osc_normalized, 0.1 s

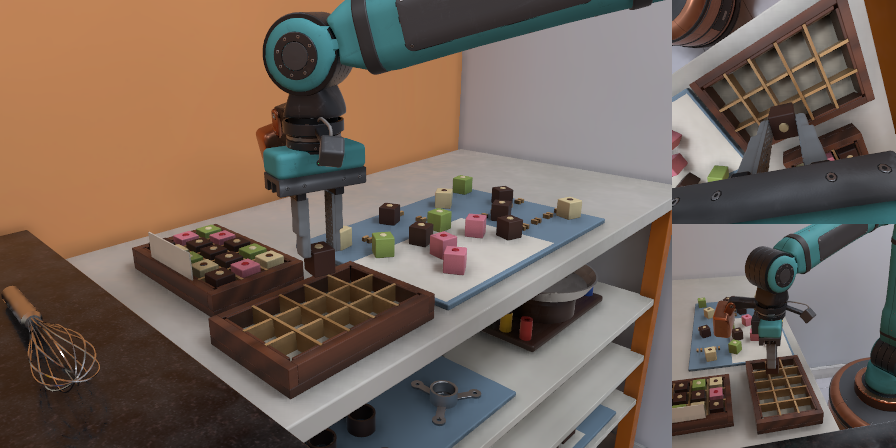R 510 452 111, 0 0 -100, -2 100 0, 29. Camera -91 720 371, 85 -41 -34, -45 -89 -3

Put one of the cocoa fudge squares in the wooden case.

[-0.003, 0.122, -0.018, 0.001, 0.000, 0.093, 0.51]
